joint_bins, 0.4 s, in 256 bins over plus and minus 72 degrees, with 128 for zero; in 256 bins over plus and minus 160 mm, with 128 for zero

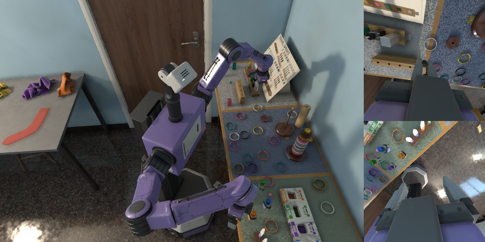R joints 146 55 55 105 -18 -119 82, 450 -270 314, 0 0 -100, 0 -100 0, 94. L joints 160 18 -55 105 25 -58 -19, 308 596 163, 0 -1 -100, 48 -88 1, 14. Torso joints 707. Base. Camera 485 -613 1263, -35 54 -77, 88 46 -9

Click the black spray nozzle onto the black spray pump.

128 128 128 128 128 128 128 255 121 154 116 90 136 110 117 0 128 128 128 128
